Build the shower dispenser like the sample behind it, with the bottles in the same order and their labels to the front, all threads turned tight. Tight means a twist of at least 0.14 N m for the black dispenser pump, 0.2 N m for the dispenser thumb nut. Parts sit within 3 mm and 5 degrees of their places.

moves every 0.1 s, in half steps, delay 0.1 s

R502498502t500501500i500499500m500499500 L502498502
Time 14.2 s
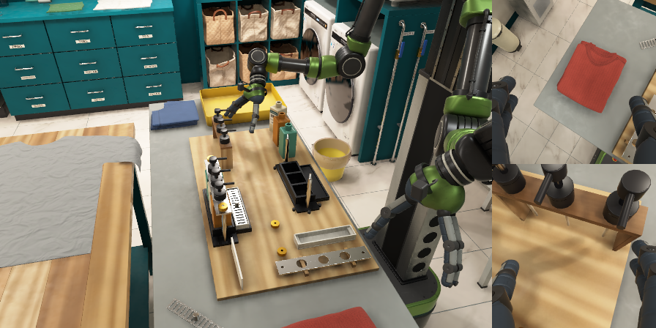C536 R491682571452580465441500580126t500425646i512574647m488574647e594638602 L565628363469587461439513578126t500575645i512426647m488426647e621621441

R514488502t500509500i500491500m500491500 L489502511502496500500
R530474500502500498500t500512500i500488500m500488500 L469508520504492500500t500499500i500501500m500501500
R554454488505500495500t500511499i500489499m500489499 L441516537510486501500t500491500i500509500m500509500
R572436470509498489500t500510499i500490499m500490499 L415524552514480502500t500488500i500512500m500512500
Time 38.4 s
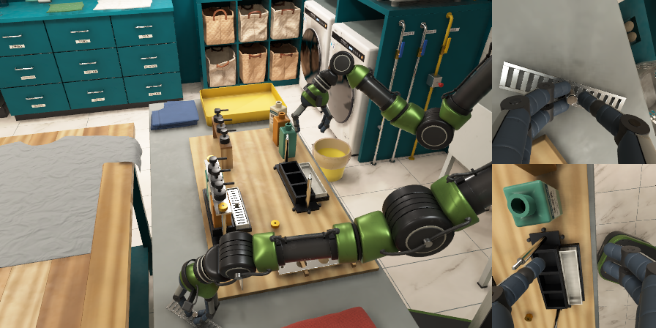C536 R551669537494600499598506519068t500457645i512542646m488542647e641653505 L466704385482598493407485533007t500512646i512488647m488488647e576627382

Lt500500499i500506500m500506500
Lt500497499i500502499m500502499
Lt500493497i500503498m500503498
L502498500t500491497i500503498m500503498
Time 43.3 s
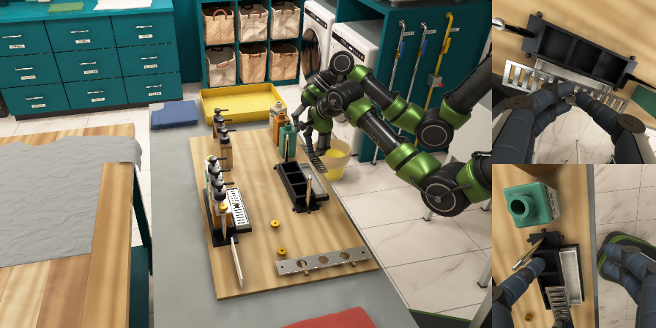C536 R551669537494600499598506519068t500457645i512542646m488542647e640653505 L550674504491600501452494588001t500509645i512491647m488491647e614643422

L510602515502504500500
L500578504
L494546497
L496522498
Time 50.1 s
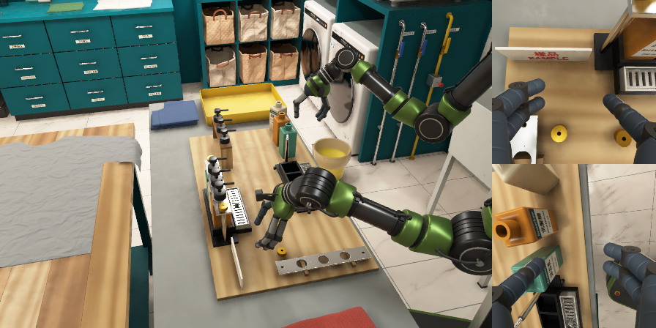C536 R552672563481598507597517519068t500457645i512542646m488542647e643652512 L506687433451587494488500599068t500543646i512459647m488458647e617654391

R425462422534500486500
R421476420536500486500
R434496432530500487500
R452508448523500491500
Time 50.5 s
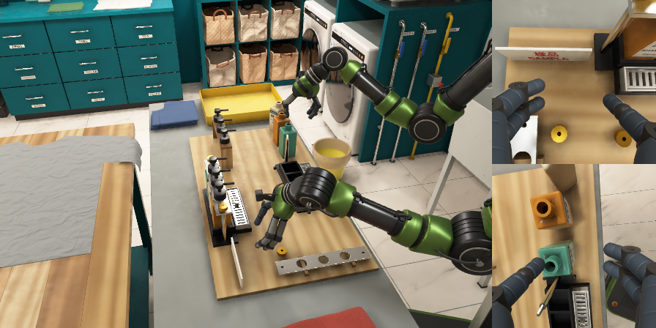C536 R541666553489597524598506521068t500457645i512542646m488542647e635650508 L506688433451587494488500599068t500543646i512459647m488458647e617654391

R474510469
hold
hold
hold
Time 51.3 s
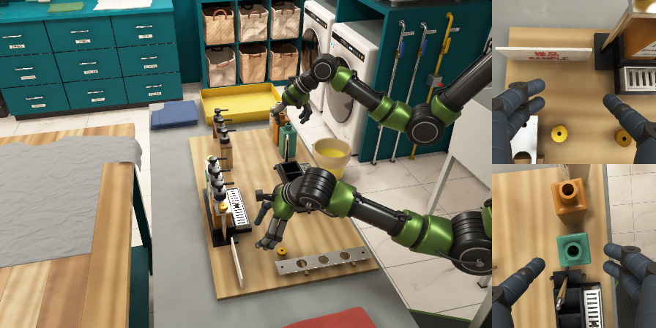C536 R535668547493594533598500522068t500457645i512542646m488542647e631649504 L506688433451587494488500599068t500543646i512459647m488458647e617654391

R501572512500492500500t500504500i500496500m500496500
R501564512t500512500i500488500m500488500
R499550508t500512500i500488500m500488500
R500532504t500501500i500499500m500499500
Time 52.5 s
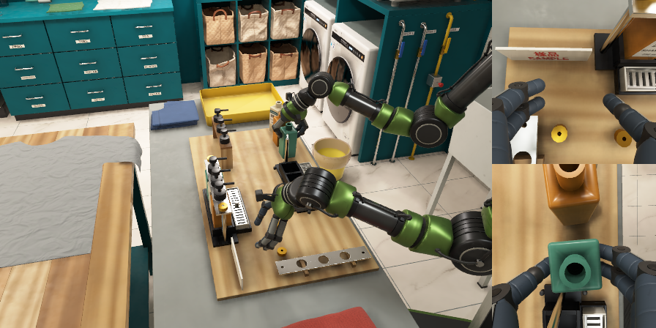C536 R534683550491594533596500527044t500471644i512531646m488531646e634650504 L506688433451587494488500599068t500543646i512459647m488458647e617654391

R536438488
R559428475502502500500
R574426455
R575428433500504500500
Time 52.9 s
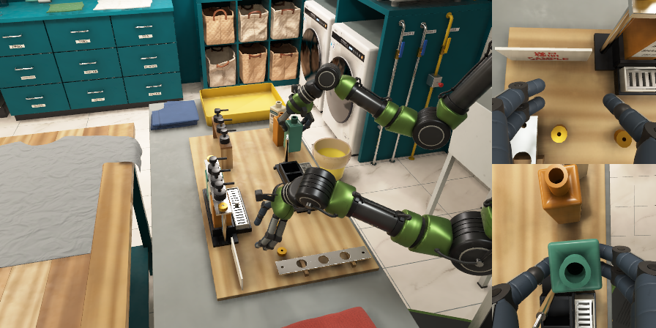C536 R540674547491594533596500526044t500471644i512531646m488531646e636651503 L506688433451587494488500599068t500543646i512459647m488458647e617654391

R557436408
R533448391500506500500
R496468385500506498500
R463490389500506498500
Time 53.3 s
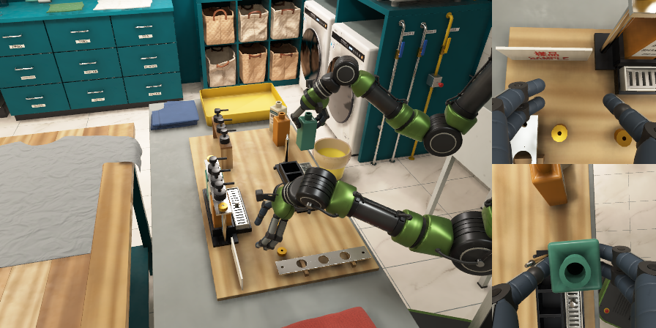C536 R548664531492594534597500524044t500471644i512531646m488531646e642654497 L506687433451587494488500599068t500543646i512459647m488458647e617654391

R439514408
R428534431498504500500
R439542458
R458542479
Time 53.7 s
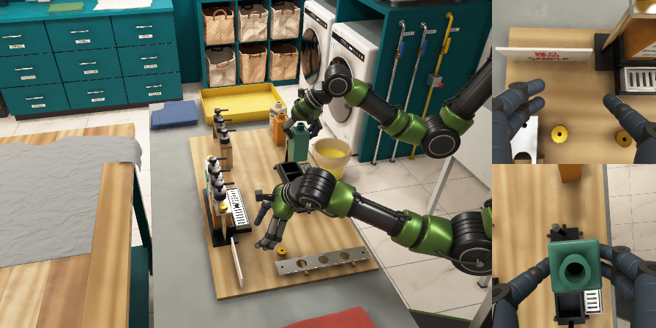C536 R538667519493594534598499522044t500471644i512531646m488531646e637653494 L506688433451587494488500599068t500543646i512459647m488458647e617654391

R481528492
R494514497
Rt500528490
hold
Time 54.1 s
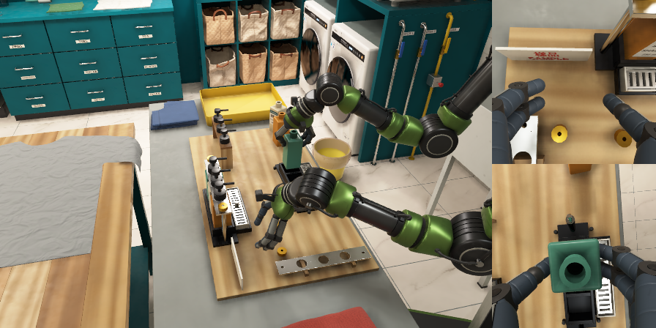C536 R534671517493594533598499521044t500471644i512531646m488531646e635652493 L506688433451587494488500599068t500543646i512459647m488458647e617654391

hold
R498512500
R496524500502500498500
R498534500
R500538500
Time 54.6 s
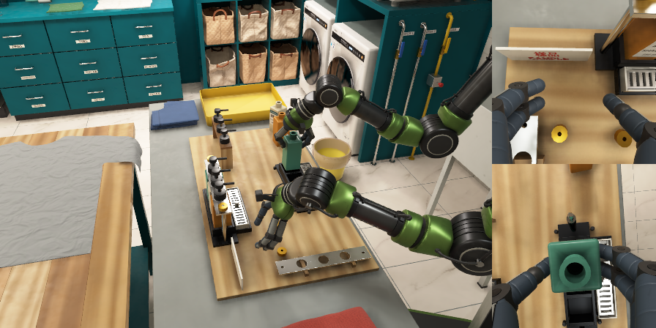C536 R534673517493594533598499521044t500471644i512531646m488531646e635652493 L506688433451587494488500599068t500543646i512459647m488458647e617654391

R502538500
R502534500
R502524500
hold
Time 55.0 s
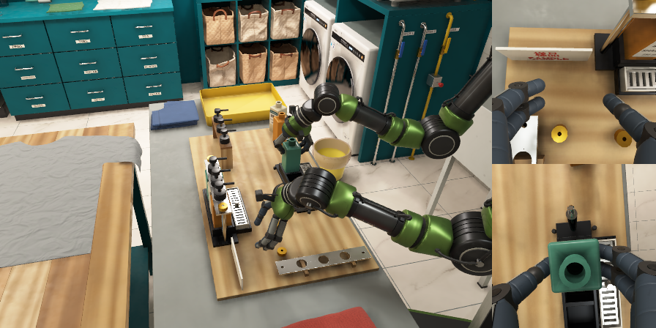C536 R534679518494594534598498521044t500471644i512531646m488531646e637652493 L506688433451587494488500599068t500543646i512459647m488458647e617654391

hold
hold
hold
Rt500521494i500480495m500480495
Rt500507499i500493499m500493499
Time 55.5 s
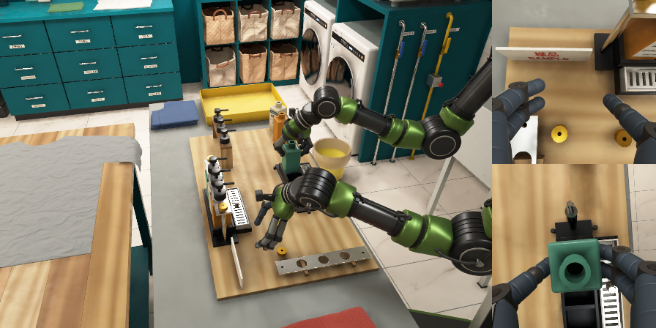C536 R534681518494594534598499521045t500469645i512532646m488532646e637653493 L506688433451587494488500599068t500543646i512459647m488458647e617654391

R502500498t500499500i500501500m500501500
Rt500498500i500502500m500502500
Rt500498500i500503500m500503500
Rt500497500i500504500m500504500
Rt500492500i500506500m500506500
Rt500493501i500504500m500504500
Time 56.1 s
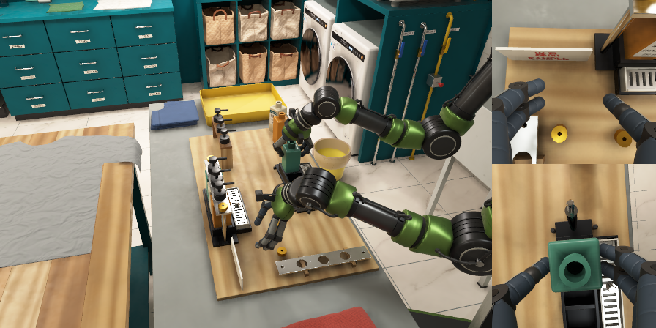C536 R534681517494594534598499521052t500466644i512536646m488536646e637653493 L506688433451587494488500599068t500543646i512459647m488458647e617654391

hold
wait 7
R502496500
R502478496
R502458498t500497500i500503500m500504500
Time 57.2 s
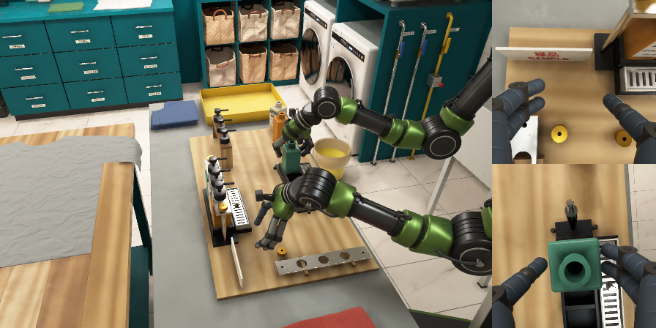C536 R534681517494594534598499521062t500460645i512539646m488538646e637653493 L506688433451587494488500599068t500543646i512459647m488458647e617654391

R502440518500498500500
R500432548500496500500m500503500
R496436582500494500500
R495448606500494502500
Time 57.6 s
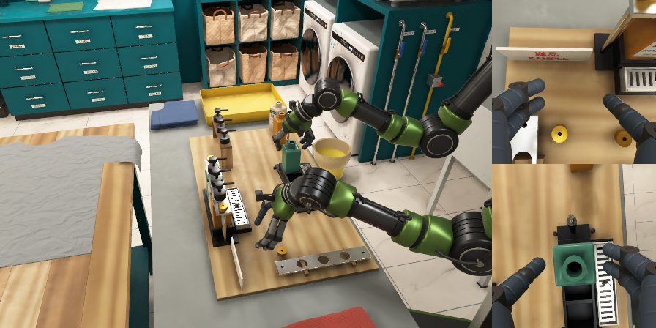C536 R534674520494594534598498522067t500457645i512541646m488542646e635652494 L506688433451587494488500599068t500543646i512459647m488458647e617654391

R493460620500494502500
R495470626500492502500
R494478630500492502500
R494486630500492502500
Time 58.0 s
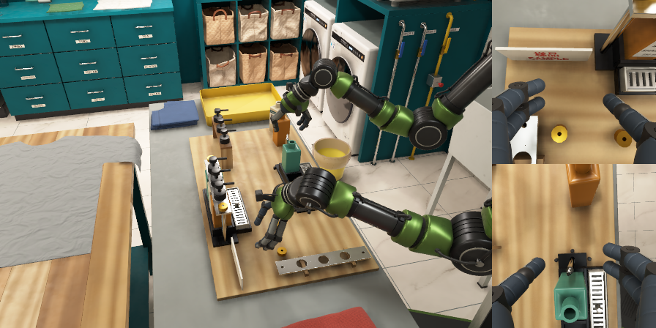C536 R532666538492594534597499526067t500457645i512541646m488542646e630649501 L506688433451587494488500599068t500543646i512459647m488458647e617654391

R493494626500494502500
R494504616500494502500
R497510594
R498512568500496500500
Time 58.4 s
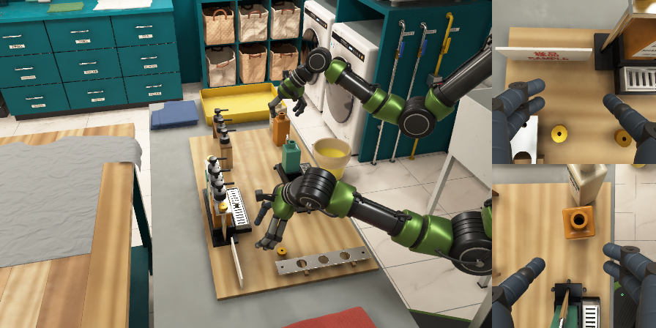C536 R531665558490594533596500529067t500457645i512541646m488542646e626645510 L506688433451587494488500599068t500543646i512459647m488458647e617654391

R501508540
hold
hold
hold
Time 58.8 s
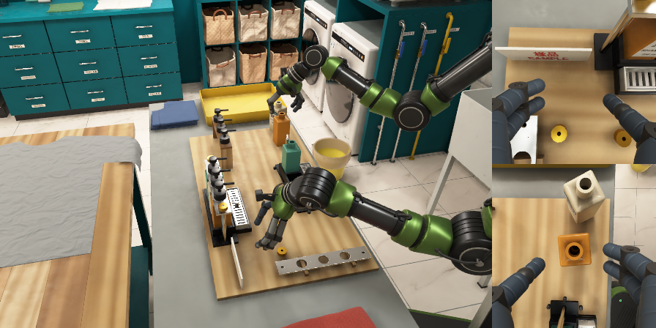C536 R531667567489594532595500531067t500457645i512541646m488542646e625643515 L506688433451587494488500599068t500543646i512459647m488458647e617654391

hold
R500522500
R500546504
R499566506
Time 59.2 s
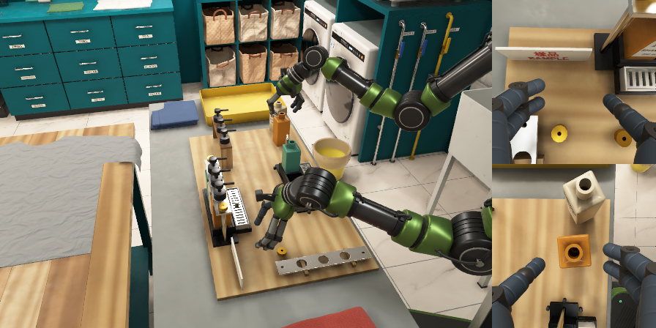C536 R530670568490594532595500531067t500457645i512541646m488542646e626643515 L506688433451587494488500599068t500543646i512459647m488458647e617654391

R499570508t500504500i500496500m500496500
R499564508t500512500i500488500m500488500
R499550506502500502500t500512500i500488500m500488500
R502532504t500503500i500498500m500498500
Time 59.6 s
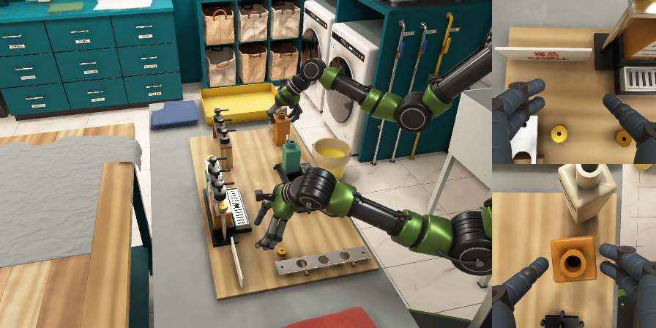C536 R530680569490594532595500531054t500464646i512535646m488535647e627644514 L506688433451587494488500599068t500543646i512459647m488458647e617654391

Rt500513497i500490498m500490498
Rt500524492i500481495m500482495
Rt500531488i500475493m500475493
hold
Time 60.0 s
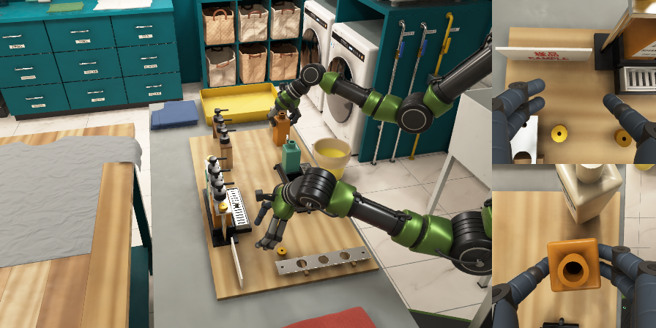C536 R530683570489594533595500531044t500470644i512531646m488531646e628644514 L506688433451587494488500599068t500543646i512459647m488458647e617654391

Rt500530489i500474493m500474493
R502496498t500529489 L502496500
R504476498 L501486508500508502500
R511450495 L498472520500516502500
R528418487 L496454534500526500500
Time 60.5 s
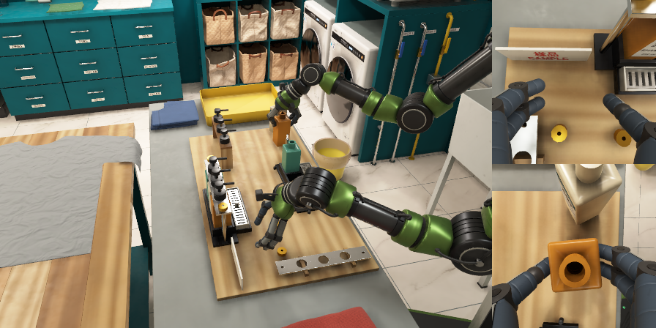C536 R530682569489594533595500531044t500470644i512531646m488531646e628644514 L506687434451587494489500599068t500543646i512459647m488458647e617654391

R548398474500502500500 L494440546500534500500
R561392449 L493430554500540500500
R567396428500504500500 L491424559500542500500
R564408405t500528490m500475493 L491420561500544500500
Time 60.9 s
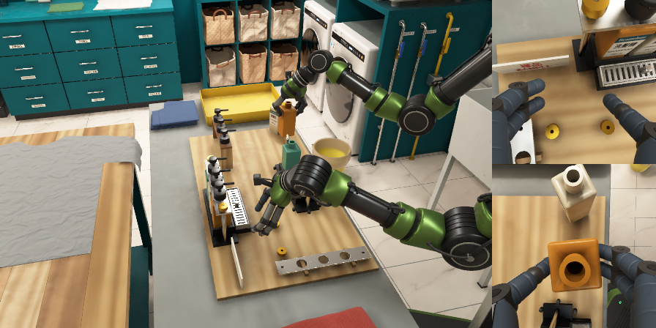C536 R536668566489594533595500531044t500470644i512531646m488531646e630646513 L505679441450587502505500600068t500543646i512459647m488458647e612652394

R560422388500504500500 L490420563500544500500
R553436376498506500500 L490420563500546500500
R546446367 L491420561502546498500
R539458360498506498500 L489422559502544498500
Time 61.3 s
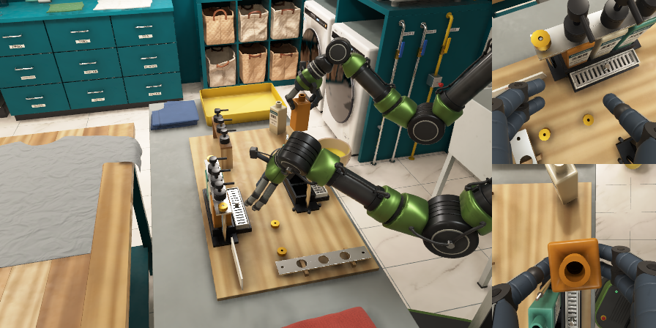C536 R546654547489594533596501528044t500470644i512531646m488531646e635651504 L503665452453587516532501595068t500543646i512459647m488458647e599644399

R532470355500506498500 L492428553502540500500
R522482352 L493440543500532500500
R514494351500506500500 L496454532500524500500
R504508351 L498472520500516500500
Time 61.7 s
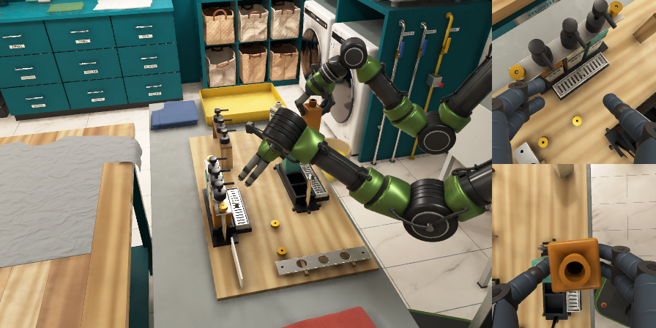C536 R550650528491594534597500526044t500470644i512531646m488531646e637653497 L502655460457587525550500587068t500543646i512459647m488458647e592639402

R494522354498506500500 L501484510
R481538361
R471556372500504500500
R462576395
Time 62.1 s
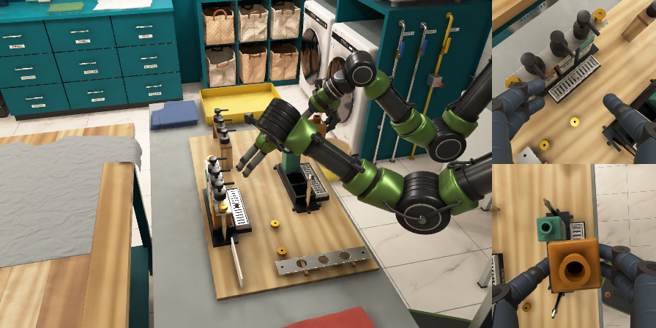C536 R549653504492594534597500523044t500470644i512531646m488531646e639654489 L501652463459587528556500583068t500543646i512459647m488458647e589636404

R458588418500502500500
R464584447
R475570471
R488544486
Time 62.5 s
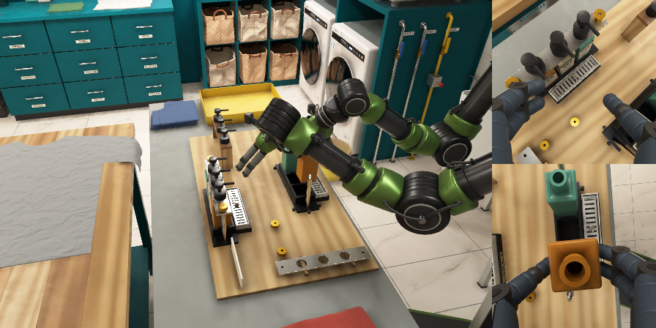C536 R542665490493594534598500521044t500470644i512531646m488531646e640654484 L501652463459587528556500583068t500543646i512459647m488458647e589636404

R497522496
hold
hold
Rt500527491
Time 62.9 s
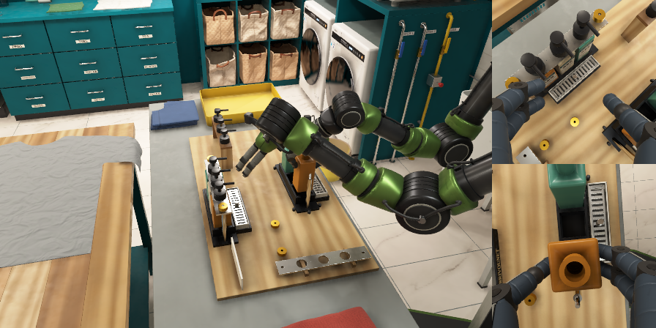C536 R541671488493594534598500521044t500470644i512531646m488531646e641654484 L501652463459587528556500583068t500543646i512459647m488458647e589636404

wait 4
L504500502
hold
Rt500527491i500476493m500476493
L502498500
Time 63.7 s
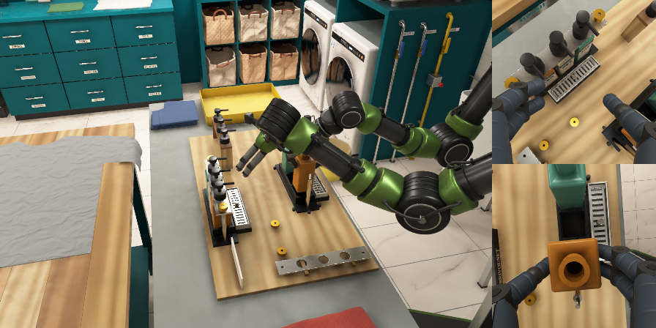C536 R541671488492594534598500522044t500470644i512531646m488531646e641654484 L501652463459587528556500583068t500543646i512459647m488458647e589636404

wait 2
R500512498500502498500
R500524498500504496500
R500534500
R500538500
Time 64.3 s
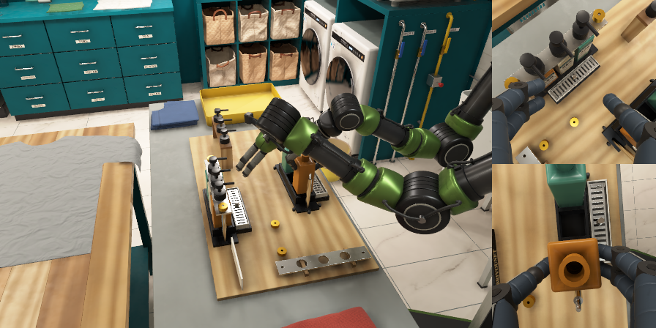C536 R540674488494594534598499520044t500470644i512531646m488531646e641654484 L501652463459587528556500583068t500543646i512459647m488458647e589636404

R502538500
R502534500
R502522500
hold
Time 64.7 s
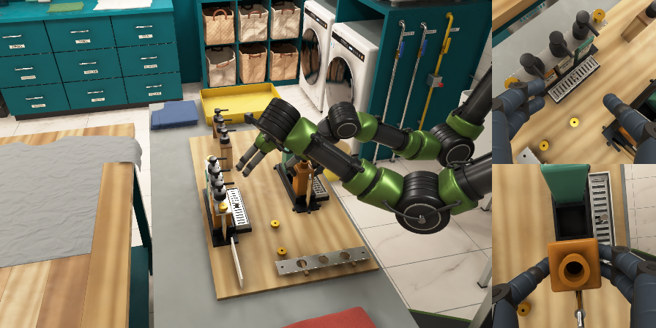C536 R540680488495594534598498520044t500470644i512531646m488531646e642654484 L501652463459587528556500583068t500543646i512459647m488458647e589636404

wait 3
R504500498t500520494i500481495m500482495
R502502498t500507499i500493499m500494499
Rt500499500i500501500m500501500
Rt500498500i500502500m500502500
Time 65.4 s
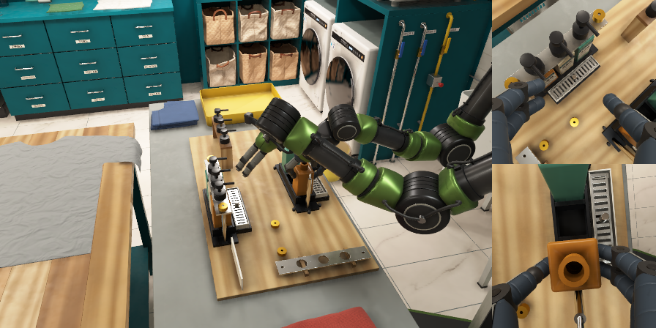C536 R540681488495594534598498520045t500469644i512531646m488531646e642655484 L501652463459587528556500583068t500543646i512459647m488458647e589636404

R502500500t500497500i500503500m500503500
Rt500497500i500504500m500504500
Rt500494500i500506500m500506500
R502494500
R504476497t500496501
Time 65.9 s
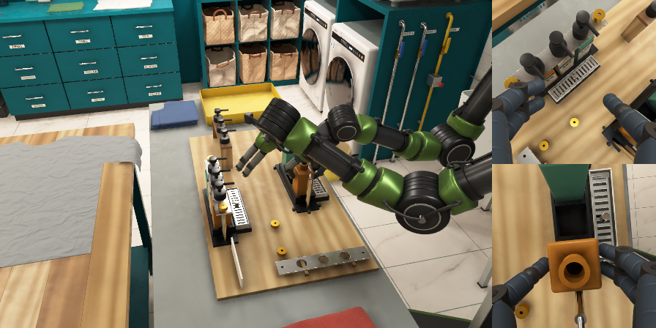C536 R540681488495594534598498520055t500464645i512536646m488536646e642655484 L501652463459587528556500583068t500543646i512459647m488458647e589636404

R507452495500498500500
R517428512502488500500
R530410536506478501500t500504500i500496500m500496500
R545404562508468501500t500512500i500488500m500488500
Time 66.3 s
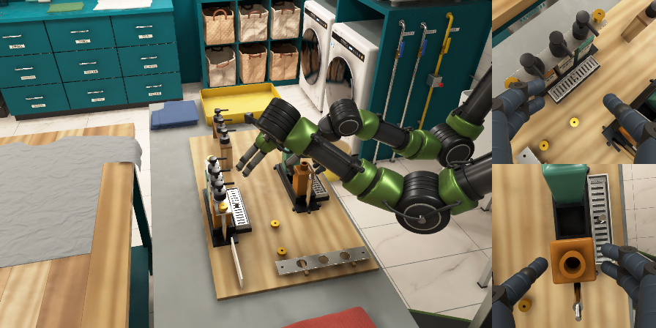C536 R541673489494594534597498523061t500461645i512539646m488539646e642654485 L501652463459587528556500583068t500543646i512459647m488458647e589636404

R557406579510462501500i500488500m500488500
R564412588510458501500t500504500i500497500m500497500
R565416595510454501500t500514496i500490498m500490498
R565420595512452501500t500504499i500497499m500497499
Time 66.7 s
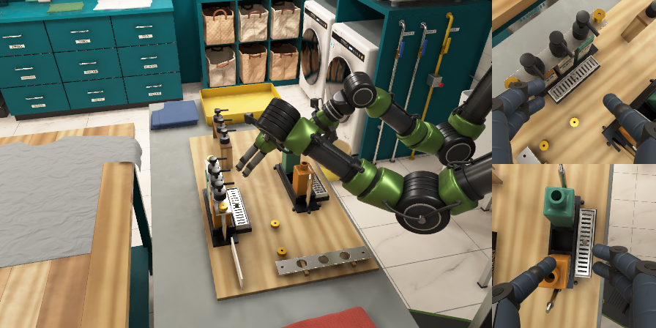C536 R549660499486592536592498540041t500471646i512529646m488529646e645656488 L501652463459587528556500583068t500543646i512459647m488458647e589636404

R565424597512452501500t500513496i500489498m500489498
R565428597512452501500t500495502i500501501m500501501
R565434597512454501500
R565442593512454501500
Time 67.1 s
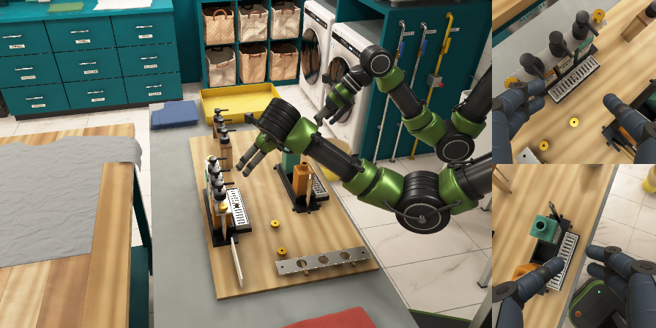C536 R558648515476590537578496562025t500480643i512522645m488522645e648656493 L501652463459587528556500583068t500543646i512459647m488458647e589636404

R560452586510458499500
R550466573510464499500
R538478555508474501500 L506498501
R524490531504484500500 L520498515500504500500
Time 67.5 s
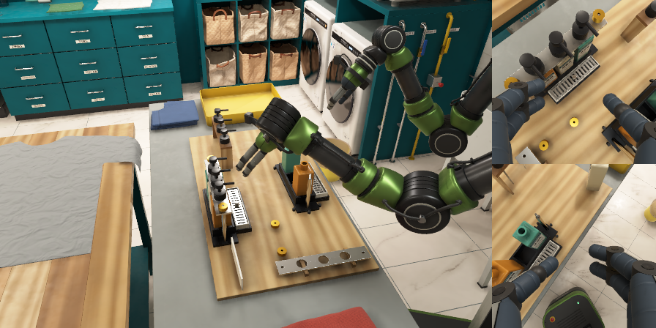C536 R568640529466587535561492579036t500473645i512525646m488525646e648656500 L501652464459587528556500583068t500543646i512459647m488458647e589636404

L541500531500508500500
L568502555500516500500
R504498500 L590508573500520500500
L604514585500524500500
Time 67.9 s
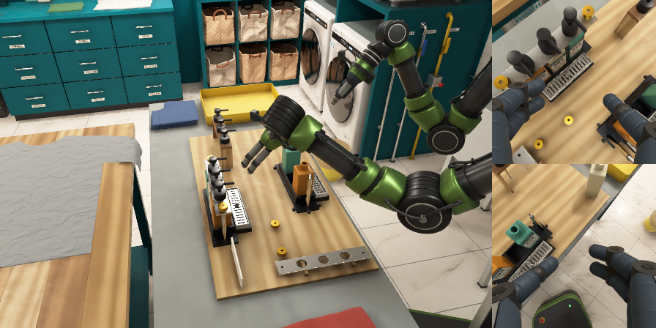C536 R570639533464587534555491583036t500473646i512525646m488525646e648656502 L506652468460587529559500581068t500543646i512459647m488458647e592637405

L610518590500526500500
L612522592500526500500
L611524594500526500500
L614528592500526498500
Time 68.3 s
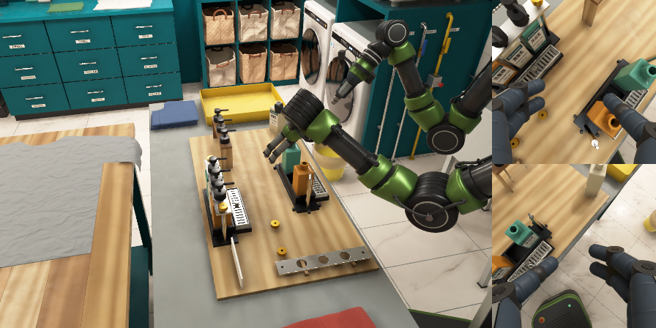C536 R571639533464587534555491583036t500473646i512525646m488525646e648655502 L523655482464587534570501572068t500543646i512459647m488458647e599641410

L614528592502526498500
L612530592502526498500
L612534592502526500500
L610534592500526500500
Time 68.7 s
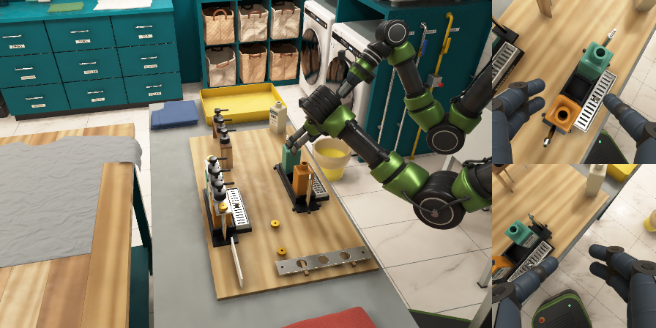C536 R571639533464587534555491583036t500473646i512525646m488525646e648655502 L543660500470587540580500560068t500543646i512459647m488458647e608644415

L612536590500526500500
L612538590500526500500
L610540590502526500500
L610542590502526500500
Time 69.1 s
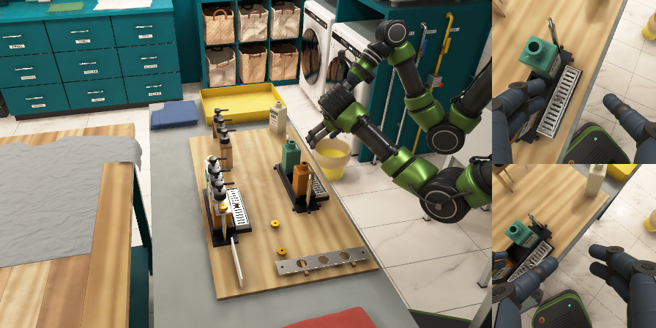C536 R571639533464587534555491583036t500473646i512525646m488525646e648655502 L559666513475587543587500549068t500543646i512459647m488458647e613644419

L608544590502526500500
L616546591500526502500
Rt500484503 L616544591496526514500
Rt500477505 L595530578494522519500
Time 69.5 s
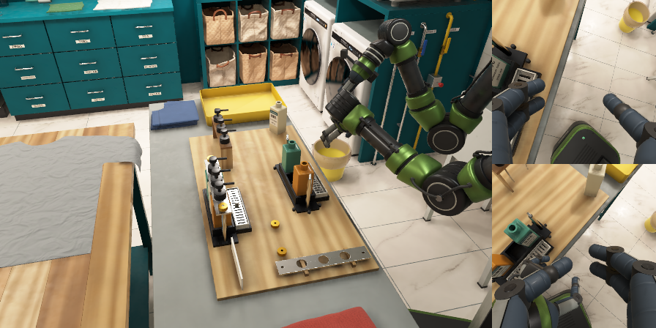C536 R572638534462586533554492584019t500490641i512525646m488525646e649656503 L575674526488586549592491538068t500543646i512459647m488458647e616643424

Rt500492501 L566530552492516513500
Rt500499500 L539520529
Rt500503500
L506504501
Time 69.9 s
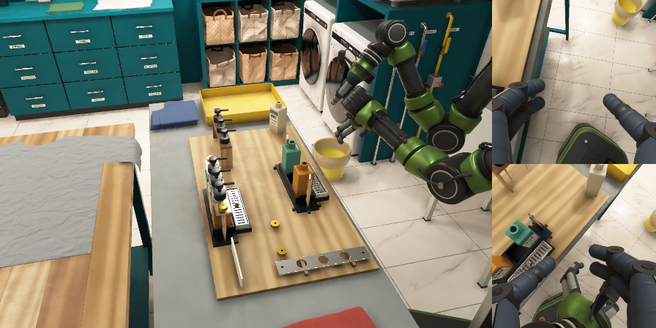C536 R571639533464587534555491583038t500471646i512525646m488525646e648655502 L588679538486587548596499528068t500543646i512459647m488458647e620641430

hold
hold
hold
hold
hold
